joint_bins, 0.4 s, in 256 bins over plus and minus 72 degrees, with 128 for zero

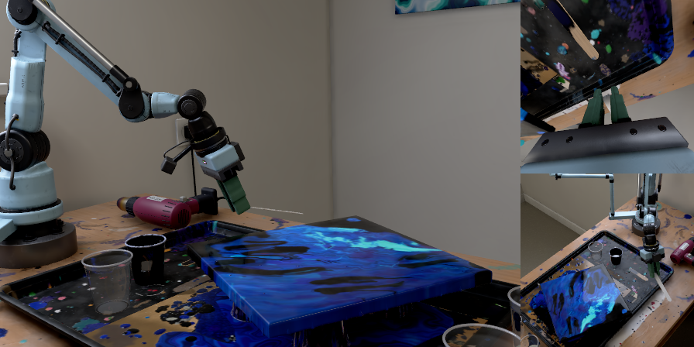R joints 8 12 134 10 71 -32, 402 -19 82, 35 12 -93, -37 93 -2, 17. Camera 395 -1070 346, 5 98 -19, 100 -6 -5

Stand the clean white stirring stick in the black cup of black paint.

132 111 90 112 140 82 0
